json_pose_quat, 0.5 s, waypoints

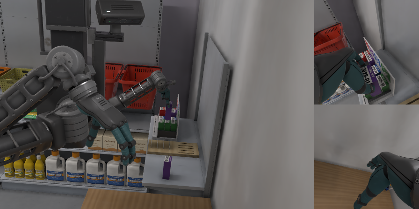R 174 -491 564, 1 0 -100, 87 -49 1, 96, tips 15 -12 123, 21 106 124, 4 106 125, -13 107 122. L 462 600 238, 27 -5 -96, -16 -99 0, 32, tips 15 -14 124, 15 -77 125, 7 -45 63, -10 -43 56. Base. Camera 211 -1143 953, 9 92 -38, 99 -7 7
{"right": {"position": [0.174, -0.491, 0.564], "rotation": [0.003, 0.864, 0.503, 0.003], "gripper": 0.096, "thumb": [0.015, -0.012, 0.123], "index": [0.021, 0.106, 0.124], "middle": [0.004, 0.106, 0.125], "ring": [-0.013, 0.107, 0.122]}, "left": {"position": [0.462, 0.600, 0.238], "rotation": [0.013, 0.987, -0.078, 0.139], "gripper": 0.032, "thumb": [0.015, -0.014, 0.124], "index": [0.015, -0.077, 0.125], "middle": [0.007, -0.045, 0.063], "ring": [-0.010, -0.043, 0.056]}, "base": [0.000, 0.000, 0.000]}

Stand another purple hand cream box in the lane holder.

{"left": {"position": [0.458, 0.740, 0.250], "rotation": [0.006, 0.989, -0.060, 0.138], "gripper": 0.017, "thumb": [0.016, -0.026, 0.123], "index": [0.016, -0.064, 0.123], "ring": [-0.010, -0.042, 0.056]}}
